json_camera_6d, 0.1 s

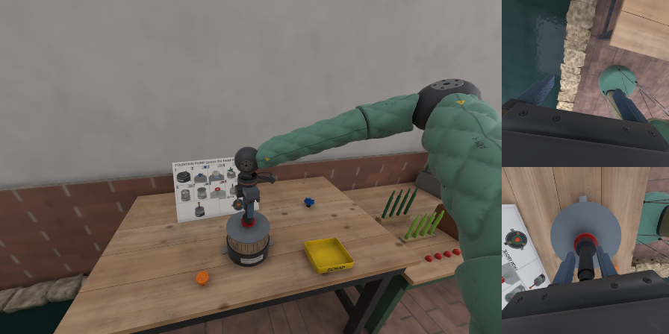R -10 164 666, 0 90 44, 34 42 -84, 40. L -632 219 225, 0 90 44, 98 -9 20, 110. Base. Camera 640, 0 -90 -44
{"right": {"position": [-0.010, 0.164, 0.666], "rotation": [0.940, -0.148, 0.308, 0.342, 0.417, -0.842], "gripper": 0.040}, "left": {"position": [-0.632, 0.219, 0.225], "rotation": [-0.215, -0.429, 0.877, 0.977, -0.090, 0.195], "gripper": 0.110}, "base": [0.000, 0.000, 0.000]}

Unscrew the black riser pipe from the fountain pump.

{"right": {"position": [-0.010, 0.170, 0.668], "rotation": [0.939, -0.148, 0.309, 0.343, 0.418, -0.841], "gripper": 0.040}, "left": {"position": [-0.632, 0.219, 0.224], "rotation": [-0.215, -0.430, 0.877, 0.977, -0.089, 0.196], "gripper": 0.110}, "base": [0.000, 0.000, 0.001]}
